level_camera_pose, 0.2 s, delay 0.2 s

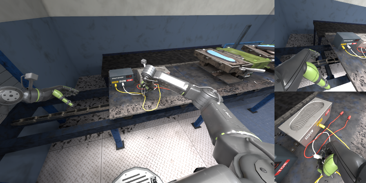R 40 437 531, -53 81 27, 82 39 42, 2, tips 18 34 106, 18 57 108, 6 45 63, -10 43 56, -22 42 51. L -356 371 364, 66 74 13, 29 -9 -95, 96, tips 15 12 123, 21 -106 124, 4 -106 125, -13 -107 122, -28 -104 102. Base. Camera 473, 0 67 75, 100 0 0
R510609383447581527582539542002t500500500i500500500m500500500r500500500l500500500 L411593341566574513529491405096t500500500i500500500m500500500r500500500l500500500 B500500500

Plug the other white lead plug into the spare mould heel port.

R520610394456583534590541516000t499504498i501494497
